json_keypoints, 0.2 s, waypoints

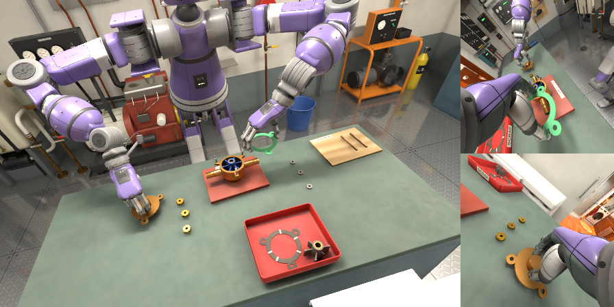R 433 -294 42, -1 0 -100, 99 17 0, 30, tips 15 24 124, 24 69 125, 6 70 125, -10 43 56. L 405 115 137, 0 0 -100, -3 100 0, 84, tips 15 1 124, 21 -97 125, 4 -99 125, -13 -95 121. Base. Camera 952 -94 607, -74 14 -66, 28 95 -12
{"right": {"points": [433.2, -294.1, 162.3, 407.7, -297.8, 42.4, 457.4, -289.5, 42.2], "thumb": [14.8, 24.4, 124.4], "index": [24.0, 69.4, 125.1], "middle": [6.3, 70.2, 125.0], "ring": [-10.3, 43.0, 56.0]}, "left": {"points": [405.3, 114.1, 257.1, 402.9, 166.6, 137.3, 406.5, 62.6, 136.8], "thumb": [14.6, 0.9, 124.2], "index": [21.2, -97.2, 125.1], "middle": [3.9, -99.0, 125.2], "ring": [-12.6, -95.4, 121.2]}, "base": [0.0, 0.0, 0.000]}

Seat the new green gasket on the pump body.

{"right": {"points": [432.9, -294.0, 163.4, 414.9, -296.3, 43.5, 449.7, -290.4, 43.4], "thumb": [16.5, 43.4, 119.4], "index": [22.6, 60.4, 123.0], "middle": [6.1, 59.3, 121.1], "ring": [-10.2, 42.3, 56.6]}, "left": {"points": [405.4, 60.3, 256.6, 403.7, 104.9, 136.5, 406.8, 15.4, 136.6], "thumb": [15.0, -10.0, 124.9], "index": [20.4, -91.7, 125.8], "middle": [4.1, -96.7, 125.4], "ring": [-12.3, -93.4, 121.6]}, "base": [-0.1, 0.1, 0.000]}
